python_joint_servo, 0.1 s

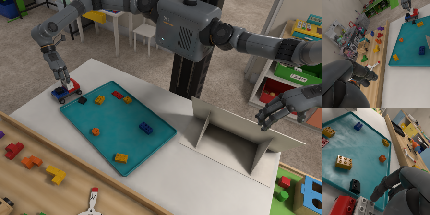R joints 45 80 -46 88 122 -67 -64, 568 -352 870, 2 2 -100, 29 96 3, 21, tips 18 22 123, 26 74 125, 6 44 75, -13 40 67. L joints 41 99 -7 67 122 -104 -51, 460 562 1161, 0 0 -100, -62 78 0, 96, tips 17 13 122, 29 -106 123, 6 -107 125, -18 -107 121. Torso joints 579. Base. Camera 1008 501 1607, -59 -36 -72, -59 80 8
right.servo_j([0.786, 1.403, -0.796, 1.543, 2.125, -1.164, -1.121])
right.gripper.move(0.021)
right.move_thumb(0.018, 0.022, 0.123)
right.move_index(0.026, 0.074, 0.125)
right.move_middle(0.006, 0.044, 0.075)
right.move_ring(-0.013, 0.040, 0.067)
left.servo_j([0.718, 1.722, -0.131, 1.177, 2.137, -1.815, -0.893])
left.gripper.move(0.096)
left.move_thumb(0.017, 0.013, 0.122)
left.move_index(0.029, -0.106, 0.123)
left.move_middle(0.006, -0.107, 0.125)
left.move_ring(-0.018, -0.107, 0.121)
torso.move(0.579)
base.move(0.000, 0.000, 0.000)

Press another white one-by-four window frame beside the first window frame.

right.servo_j([0.781, 1.403, -0.790, 1.535, 2.137, -1.171, -1.129])
right.gripper.move(0.032)
right.move_thumb(0.018, 0.010, 0.124)
right.move_index(0.026, 0.073, 0.125)
right.move_middle(0.006, 0.044, 0.076)
left.servo_j([0.724, 1.719, -0.132, 1.178, 2.132, -1.818, -0.889])
base.move(0.000, 0.000, -0.001)
